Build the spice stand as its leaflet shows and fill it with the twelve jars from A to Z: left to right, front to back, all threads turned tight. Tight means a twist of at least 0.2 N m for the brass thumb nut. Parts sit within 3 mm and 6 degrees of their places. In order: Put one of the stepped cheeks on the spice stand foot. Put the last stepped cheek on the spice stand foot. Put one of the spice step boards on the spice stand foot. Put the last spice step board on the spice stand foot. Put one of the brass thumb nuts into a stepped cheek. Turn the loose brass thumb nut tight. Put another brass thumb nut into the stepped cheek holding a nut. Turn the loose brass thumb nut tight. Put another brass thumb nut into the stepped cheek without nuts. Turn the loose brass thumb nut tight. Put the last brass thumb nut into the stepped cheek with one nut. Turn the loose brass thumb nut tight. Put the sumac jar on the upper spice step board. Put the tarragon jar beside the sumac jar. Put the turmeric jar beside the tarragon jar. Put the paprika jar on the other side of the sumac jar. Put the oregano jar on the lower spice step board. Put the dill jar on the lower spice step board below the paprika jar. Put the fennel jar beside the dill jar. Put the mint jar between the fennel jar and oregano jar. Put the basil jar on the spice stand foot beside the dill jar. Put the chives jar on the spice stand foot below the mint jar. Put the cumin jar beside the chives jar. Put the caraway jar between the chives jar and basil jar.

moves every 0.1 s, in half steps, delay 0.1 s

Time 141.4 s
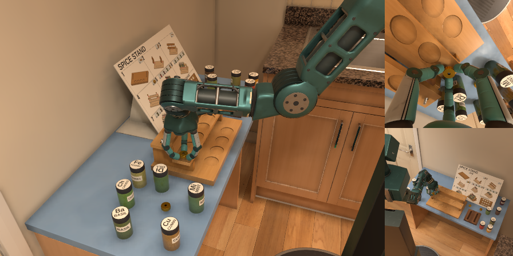C535 R488650433500600500492500400024t500479652i518510653m483510652e552589410

R500500500500484500500t500498500
R500500500500472500500t500499500
R500500500500466500500t500501500
R500500500500466500500t500500501i501501501m499501501
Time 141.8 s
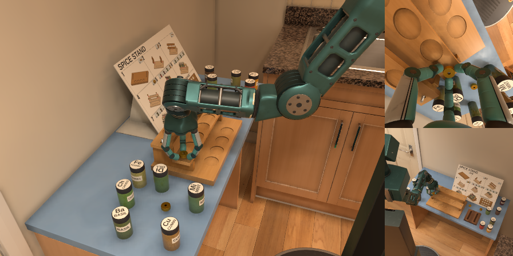C535 R488650433500600500508500400027t500478652i519511652m481511651e555590409

R502500500500464500500t500499501
R500500500500464500500m498501501
R500502500500464500500
R500500500500468500500t500499500i501500500
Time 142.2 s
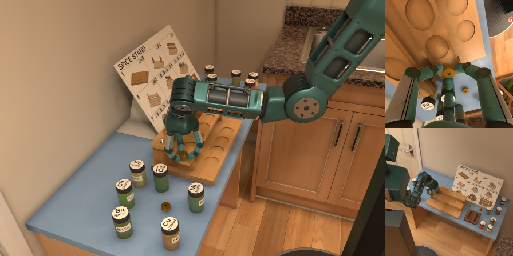C535 R488650433501600500530500405029t500477652i520511653m480511652e558592409

R502500500500480502500
R500500500500492502500
hold
hold
